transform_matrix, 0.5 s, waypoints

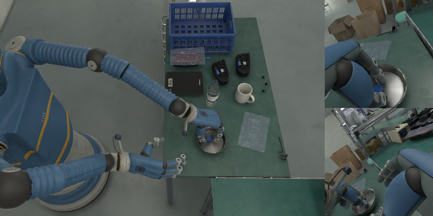R 782 -170 921, 57 67 -47, 76 -64 1, 101, tips 26 11 198, 37 138 199, 7 138 199, -22 138 194. L 979 -55 786, 9 -18 -98, -96 -27 -4, 22, tips 27 -49 197, 41 -94 199, 11 -99 200, -19 -69 90. Camera 797 -665 2124, -4 51 -86, 100 2 -4
right matrix: 0.302 0.765 0.569 0.782 0.365 -0.644 0.672 -0.170 0.881 0.005 -0.474 0.921; gripper: 0.101; thumb: 0.026 0.011 0.198; index: 0.037 0.138 0.199; middle: 0.007 0.138 0.199; ring: -0.022 0.138 0.194
left matrix: 0.256 -0.962 0.092 0.979 -0.945 -0.269 -0.184 -0.055 0.202 -0.040 -0.979 0.786; gripper: 0.022; thumb: 0.027 -0.049 0.197; index: 0.041 -0.094 0.199; middle: 0.011 -0.099 0.200; ring: -0.019 -0.069 0.090

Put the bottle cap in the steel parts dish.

right matrix: 0.301 0.765 0.569 0.782 0.365 -0.644 0.672 -0.170 0.881 0.005 -0.473 0.921; ring: -0.022 0.139 0.194
left matrix: 0.257 -0.962 0.092 0.979 -0.945 -0.270 -0.183 -0.055 0.201 -0.040 -0.979 0.785; gripper: 0.037; thumb: 0.026 -0.044 0.197; index: 0.041 -0.105 0.199; middle: 0.011 -0.107 0.199; ring: -0.019 -0.067 0.098
